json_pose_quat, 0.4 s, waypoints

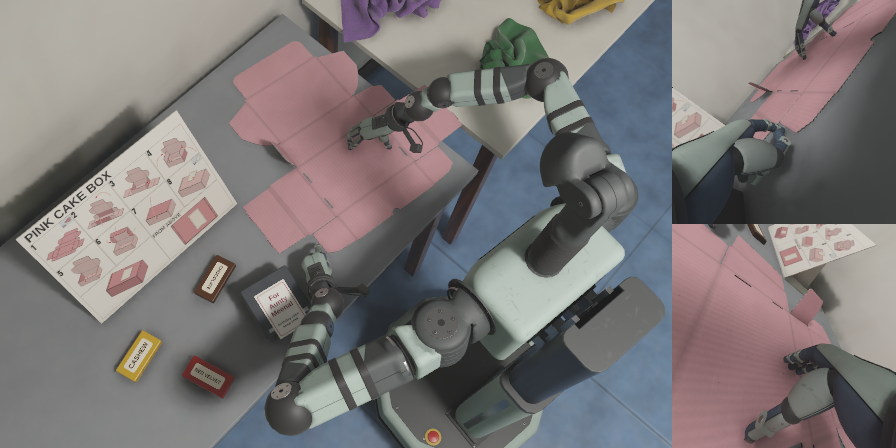R 567 -59 13, 3 3 -100, 61 79 4, 81, tips 13 -9 104, 18 89 104, 4 88 106, -11 90 102. L 386 236 0, 12 -18 -98, -95 26 -17, 0, tips 28 -65 79, 24 -92 102, 4 -34 54, -9 -31 49. Base. Camera -32 560 1585, 28 -25 -93, -62 -79 2
{"right": {"position": [0.567, -0.059, 0.013], "rotation": [0.009, 0.324, 0.946, 0.018], "gripper": 0.081, "thumb": [0.013, -0.009, 0.104], "index": [0.018, 0.089, 0.104], "middle": [0.004, 0.088, 0.106], "ring": [-0.011, 0.090, 0.102]}, "left": {"position": [0.386, 0.236, 0.000], "rotation": [0.006, 0.597, -0.795, 0.112], "gripper": 0.000, "thumb": [0.028, -0.065, 0.079], "index": [0.024, -0.092, 0.102], "middle": [0.004, -0.034, 0.054], "ring": [-0.009, -0.031, 0.049]}, "base": [0.000, 0.000, 0.000]}

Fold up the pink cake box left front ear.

{"right": {"position": [0.563, -0.061, -0.004], "rotation": [0.002, 0.322, 0.947, 0.011], "gripper": 0.070, "thumb": [0.014, -0.001, 0.106], "middle": [0.004, 0.085, 0.107]}, "left": {"position": [0.388, 0.236, -0.004], "rotation": [0.007, 0.597, -0.795, 0.111], "index": [0.025, -0.093, 0.102], "ring": [-0.008, -0.031, 0.049]}}
